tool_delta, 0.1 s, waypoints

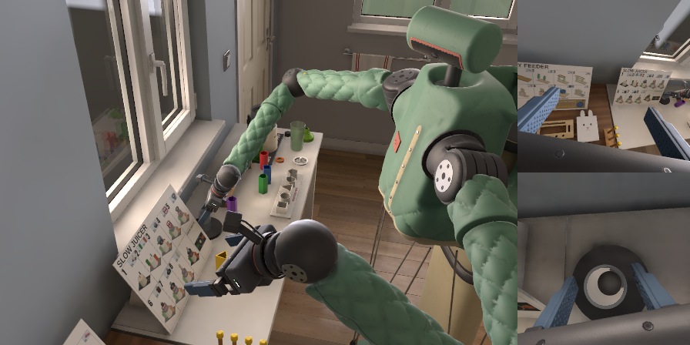R -208 1151 1456, -50 87 2, 4 0 100, 70. L -73 574 593, -68 57 47, 50 -10 86, 110. Base. Camera 1230, 0 55 84, 100 -1 0

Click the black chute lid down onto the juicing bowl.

R484501532500500500500 L500499500500500500500 B500500500
